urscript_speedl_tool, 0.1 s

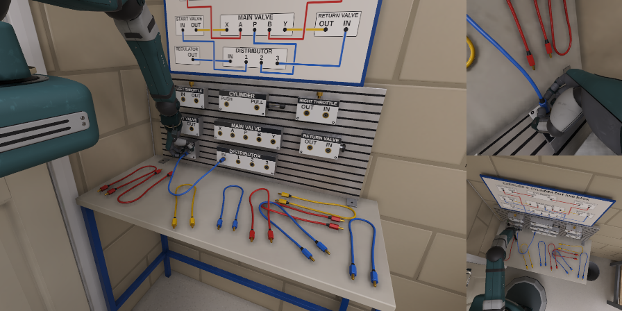R -171 400 926, 64 71 28, -76 56 32, 10, tips 17 29 106, 18 65 108, 6 44 74. Camera 466, 1 39 92, 100 -2 0

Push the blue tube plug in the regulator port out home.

speedl(in_tool([0.000, 0.000, 0.000, 0.00, 0.00, 0.00]), a=5)
rq_move(230)
set_thumb([0.001, 0.026, 0.004])
set_index([0.000, -0.030, -0.005])
set_middle([0.000, 0.000, 0.000])
